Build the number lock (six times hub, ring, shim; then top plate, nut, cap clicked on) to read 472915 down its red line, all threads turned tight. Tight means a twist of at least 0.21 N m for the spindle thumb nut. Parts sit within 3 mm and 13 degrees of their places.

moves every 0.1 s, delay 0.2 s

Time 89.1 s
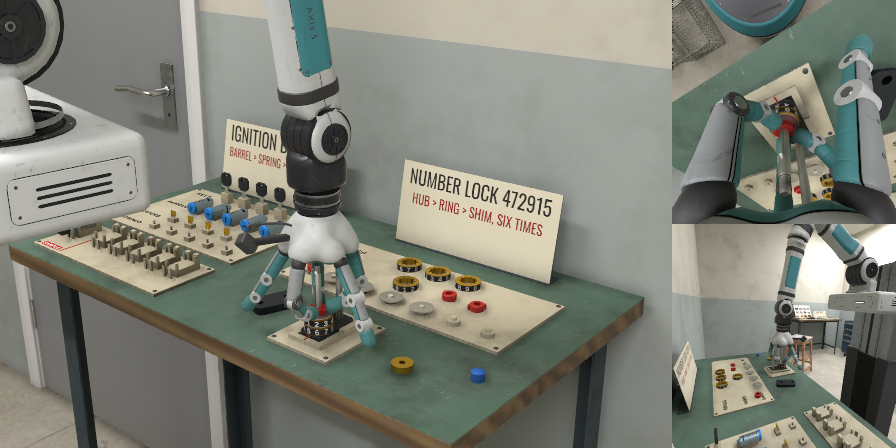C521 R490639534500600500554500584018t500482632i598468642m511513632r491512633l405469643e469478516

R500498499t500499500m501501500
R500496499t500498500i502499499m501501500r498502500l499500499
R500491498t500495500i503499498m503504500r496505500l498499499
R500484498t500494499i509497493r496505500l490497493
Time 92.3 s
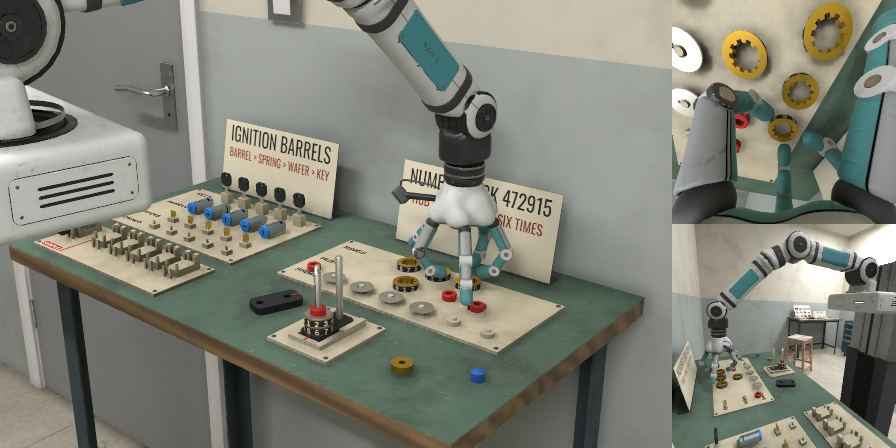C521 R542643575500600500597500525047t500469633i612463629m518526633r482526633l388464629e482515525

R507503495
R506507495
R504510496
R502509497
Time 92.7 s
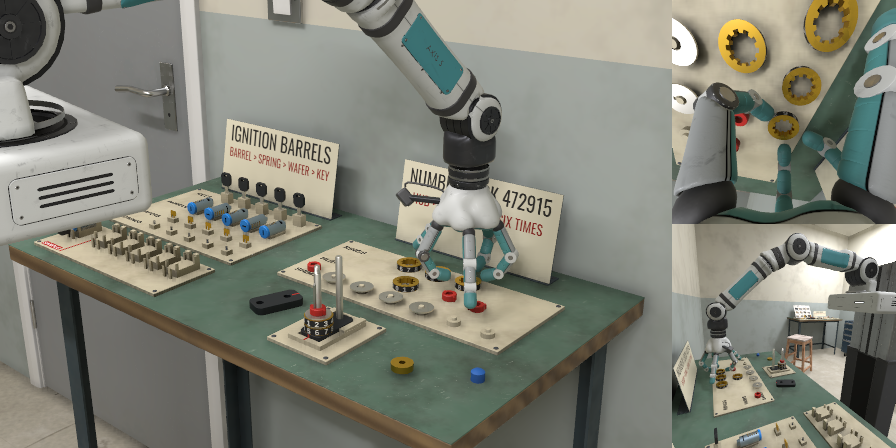C521 R545645574500600500597500524047t500469633i612463629m518526633r482526633l388464629e483518524

R501506499
R499503499
Rm501500500
Rr499500500
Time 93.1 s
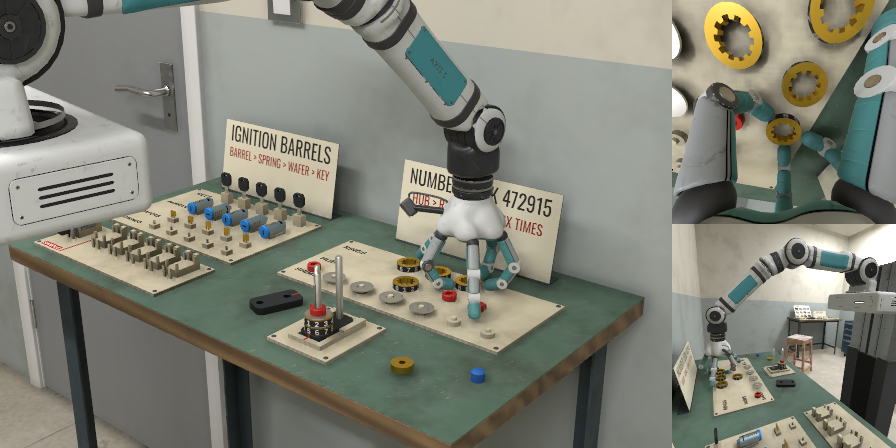C521 R545648574500600500597500524046t500469632i612463629m518525632r482525632l388464629e484520524

R499501499t500502500m498497500r502497500
Rt500505500m496494500r504494500
Rt500509500m494492500r506492500
Rt500506501m498496501r502496501
Rt500500501m500500501r500500501
Rt500502498i499501501m499498498r501498498l500500501
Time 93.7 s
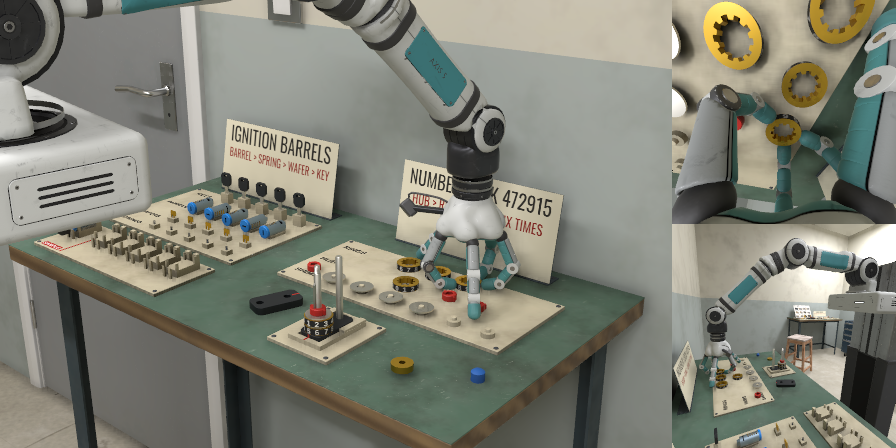C521 R545648574500600500597500524035t500474632i612463629m515520632r485521633l388464629e484520524

Rt500505496i495502505m497496496r503496496l502500502
Rt500507496i494502505m496494496r504494496l506502505
R499499498i494502505m496495497r504495497
R499495498i494502505l506502505
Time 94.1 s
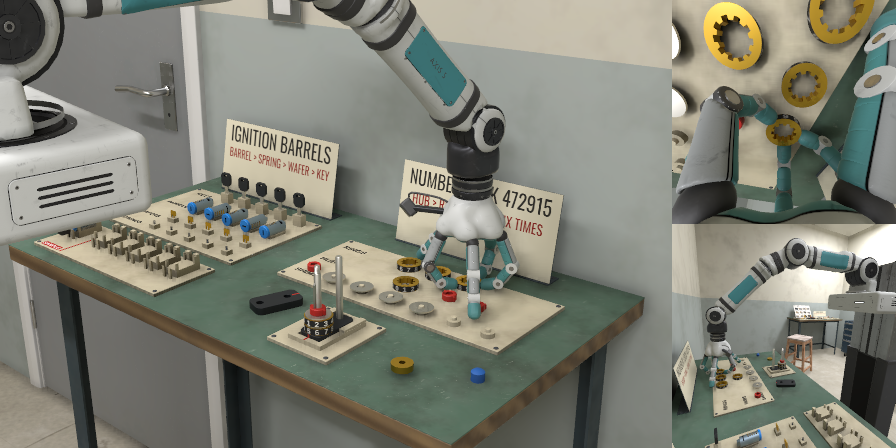C521 R545648574500600500597500524034t500475632i611464631m514520632r485520632l388464630e484521524

R499492499i494502505l506502505
R500490499i494502505l506502505
R499488499i494502504l506502504
R500485499i494502504l506502504
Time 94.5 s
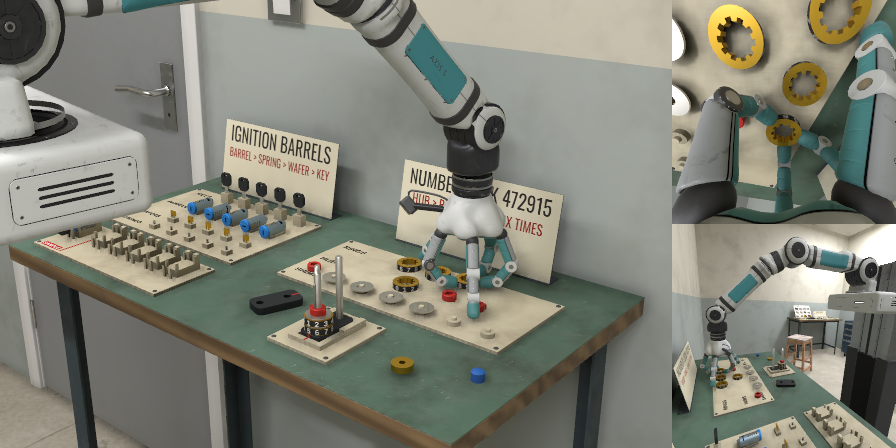C521 R545647574500600500597500524034t500475632i605466636m514520632r486520632l394466635e484519524

R499477498t500507496l507502504
R496465496500501500500i495501503l507502504
R492456493500502500500i495501503l507502504
R486453489500504501500l506502503
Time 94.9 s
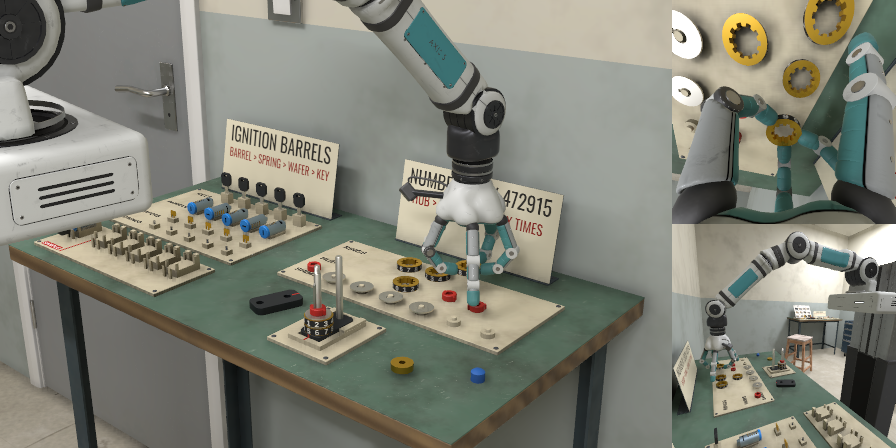C521 R545640574500600500597500524034t500475632i599468641m514520632r486520632l402468640e483513524

R479458484500506501500l505502503
R471466478500508500500
R464477473500510500500
R460487471500511501500
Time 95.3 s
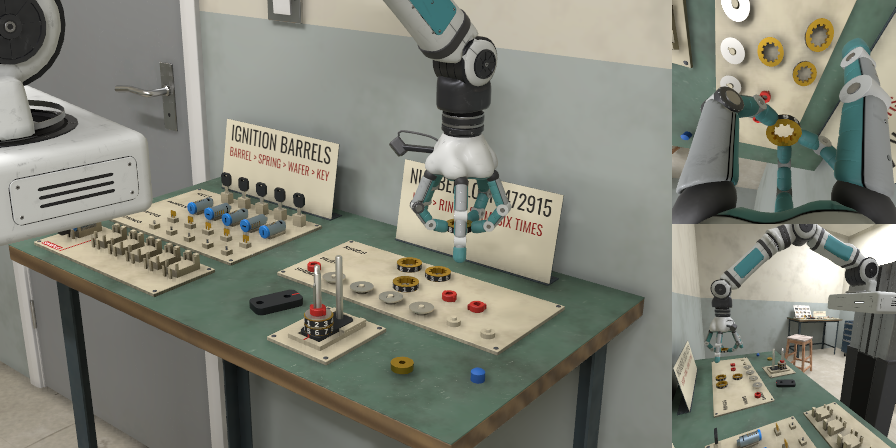C521 R539622570500600500598500518034t500475632i594469643m514520632r486520632l409470644e478494520

R459494470500512501500
R459498469500512500500
R458499469499512500500
R458499469499512501500
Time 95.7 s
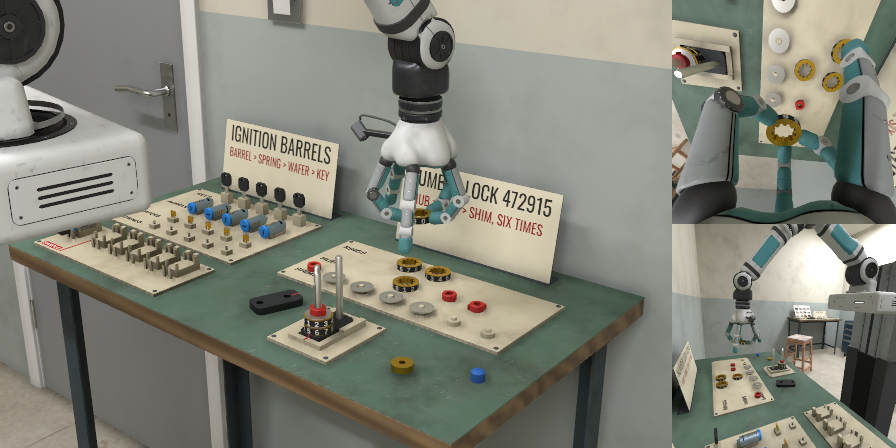C521 R520615556501600501600499500034t500475632i594469643m514520632r486520632l411471645e468474513

R459499470500511501500
R460499470500511501500
R464499473500510501500
R470499478500508500500
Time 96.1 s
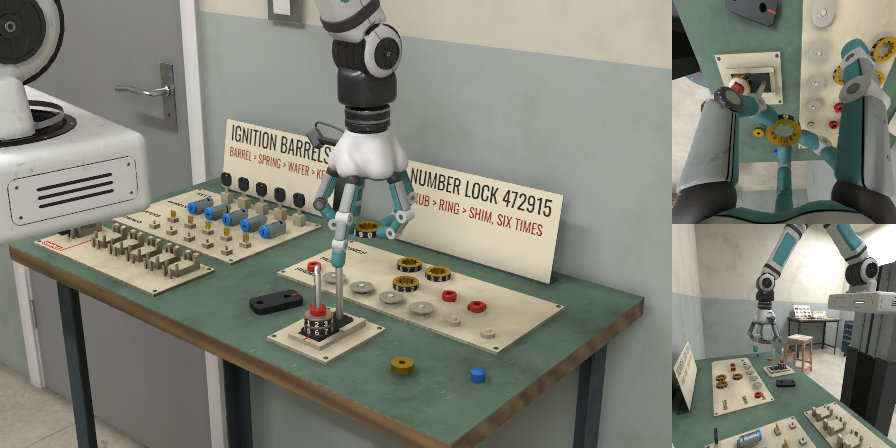C521 R504615545500600500599500484034t500475632i594469643m514520632r486520632l411471645e462466509

R478500484500506500500
R486500489500504501500
R493499493
hold
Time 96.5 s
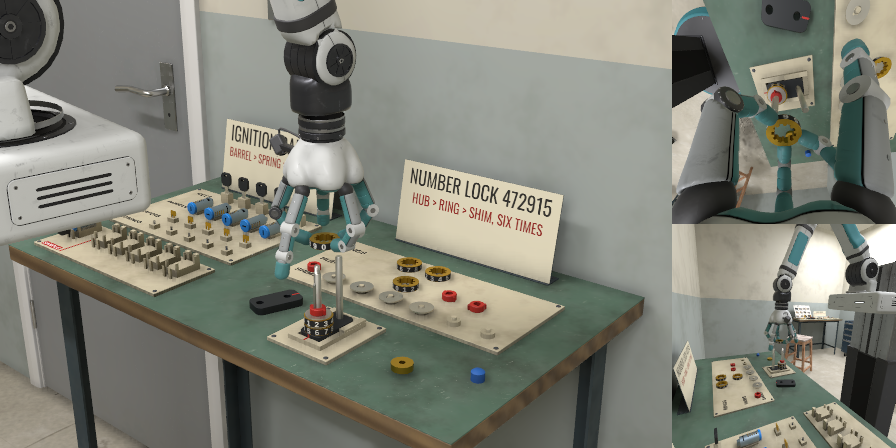C521 R491615536501600501596500472034t500475632i594469643m514520632r486520632l411471645e457461506

hold
hold
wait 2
R500506499500502500500
R500514499500503500500
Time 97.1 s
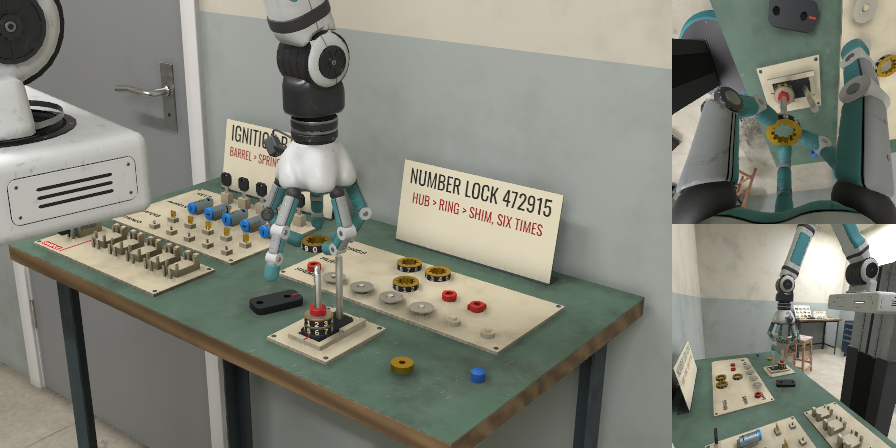C521 R489615534500600500595501470034t500475632i594469643m514520632r486520632l411471645e456460505

R500525499
R500533499
R500535499500500499500
R499531499
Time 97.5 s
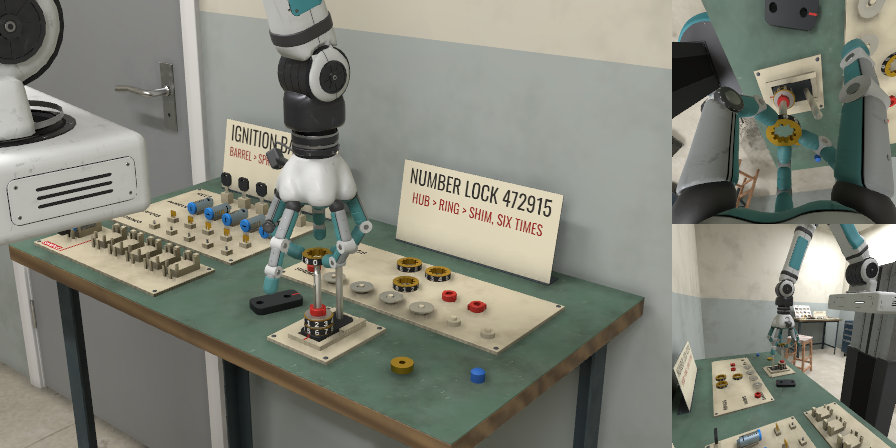C521 R489621534499600500595501468034t500475632i594469643m514520632r486520632l411471645e460465508

R499523499
R499516498
R500511498
R500508499
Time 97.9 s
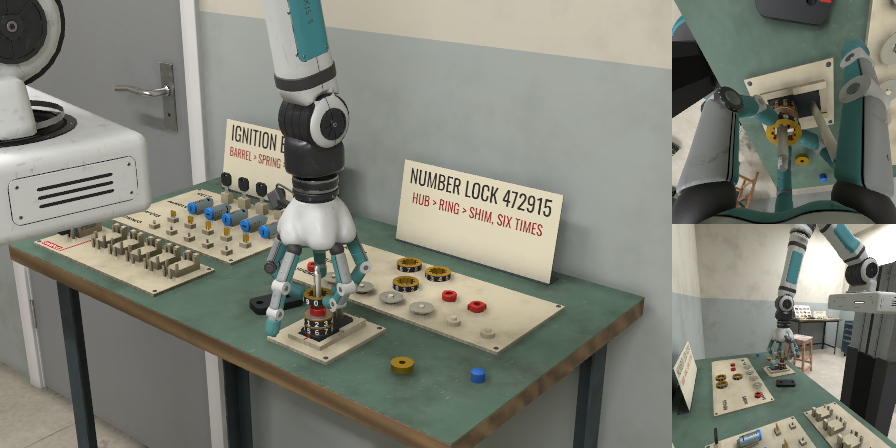C521 R489636534500600500595500468034t500475632i594469643m514520632r486520632l411471645e468476516

hold
R500500499
hold
hold
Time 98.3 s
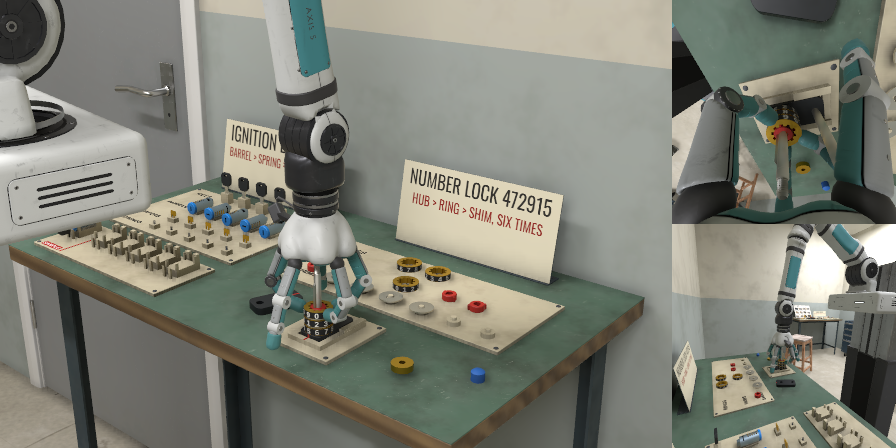C521 R489639534500600500595500468034t500475632i594469643m514520632r486520632l411471645e469478516

Rt500506496r503495497
Rt500503498m498498499r501497499
Rt500499500m500499500r501500500
R500498498m500501500r500501500
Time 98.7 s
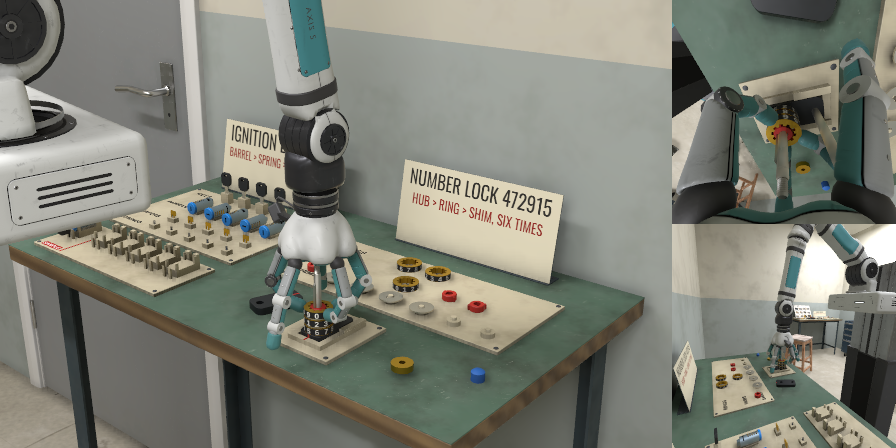C521 R489639534500600500595500468034t500475632i594469643m514520632r486520632l411471645e469478516

Rt500499500m501501500r500501500
R499498499r499501500
R499496499t500499500m501501500r499501500
R500490499t500495499i502499499m503504499r497504499l497499499
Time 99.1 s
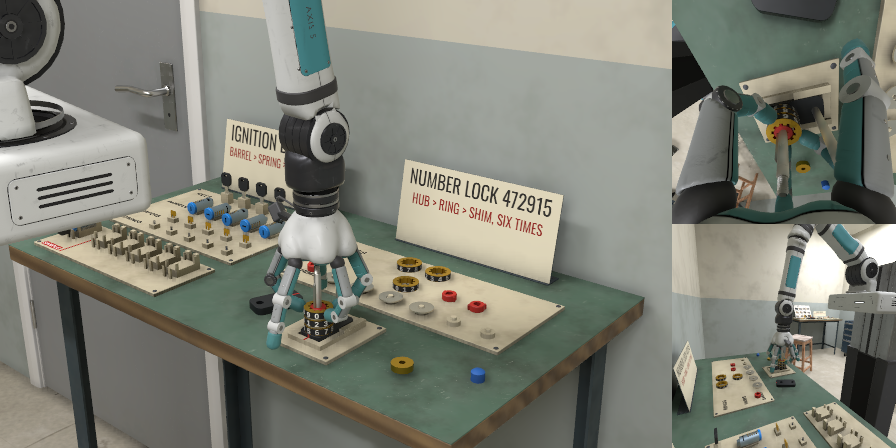C521 R489639534500600500595500468037t500473632i594469643m515521633r485522633l411471645e469478516

R500483499t500495500i510497493m503504500r497504500l487496492
R500472499i514496490l483494489
R500462498i513496490l484495489
R500461498i510497492r499500500l488496491
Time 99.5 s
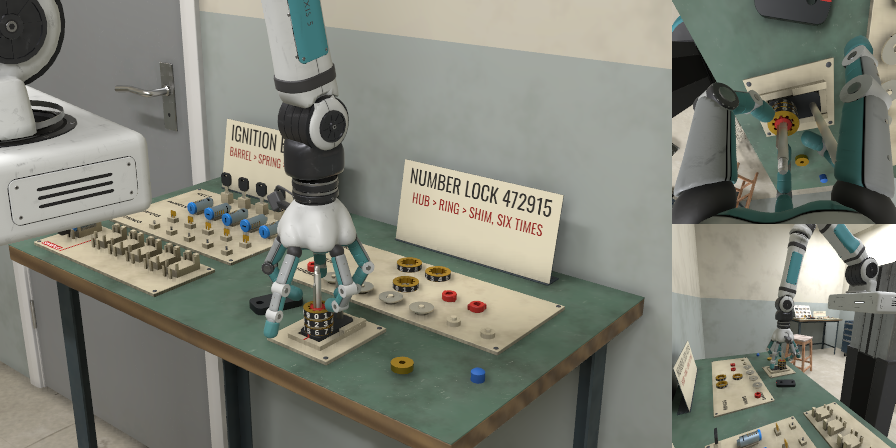C521 R489631534500600500595500468046t500469632i601467639m518525632r482525632l401468640e465472513

R502466500500498500500t500501500i507498494m499499500r500498500l491497493
R509475504500492501500r500499500
R517483508500484501500t500503499i499500500m498497499r502497499l501500500
R528492513500474500500t500502500i501499499m499499500r501499500l500500499
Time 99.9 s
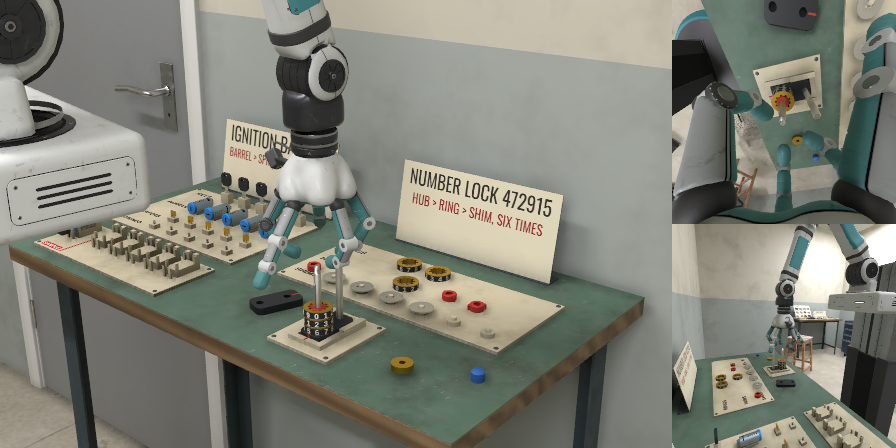C521 R491617535500600500596500473046t500469632i611464630m518525632r482525632l388464630e458462506

R536498517500466500500i500499500m499498499r502498499l499500499
R542502520500460500500t500498501i502499498m500500501r500500501l496499496
R544505521500458499500m500499500r501500500
R540517519500461499500t500500501i501500499m501501501r499501501l498499498
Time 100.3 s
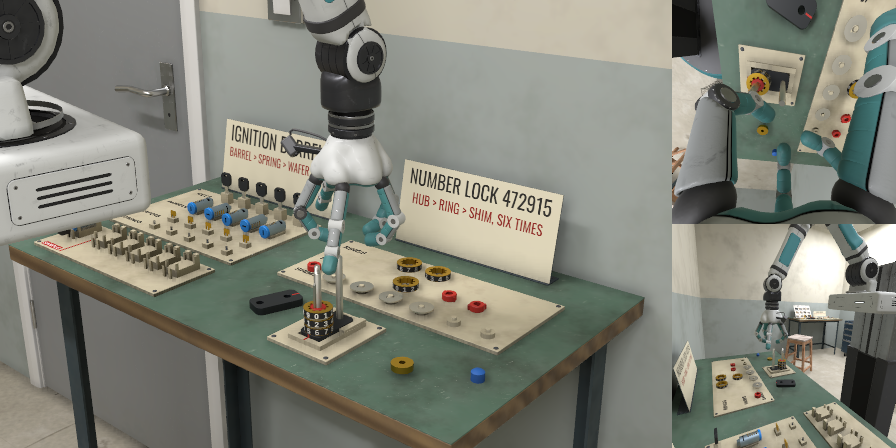C521 R506616543500600500598500521042t500470632i612463630m517523632r483523632l391465633e463467508

R534530517500466500500t500501500
R524540512500476500500m500501500
R515543506501485499500l496499496
R507539502501492499500
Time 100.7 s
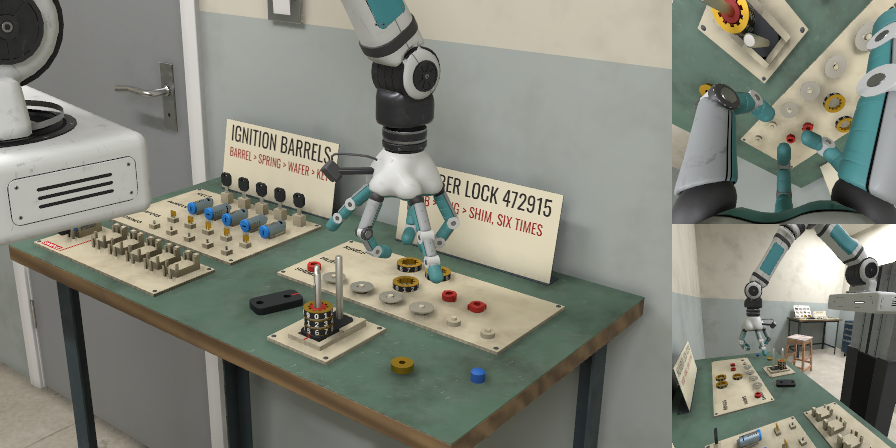C521 R520625550499600500578501563043t500470633i613463629m517524633r483524633l392465633e471478513

R502531500
R500520499l498499498
R500512499
R500505499
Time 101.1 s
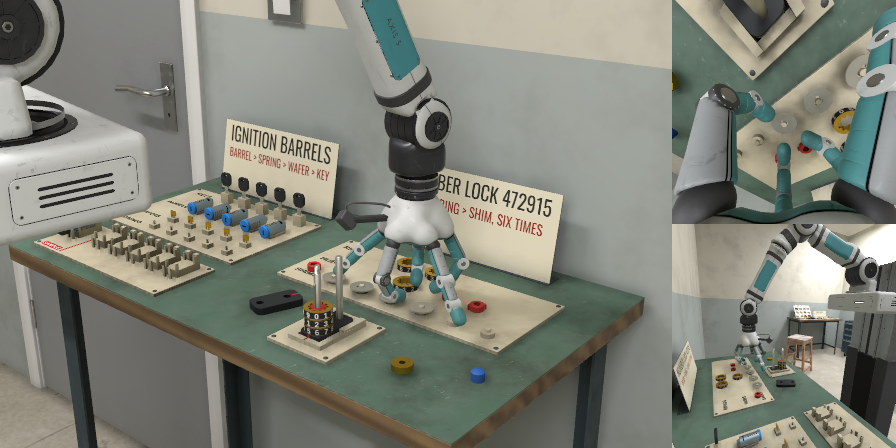C521 R523642551500600500571500571043t500470633i613463629m517524632r482524633l392465633e479493518

hold
R499499499500499500500l496499496
hold
hold
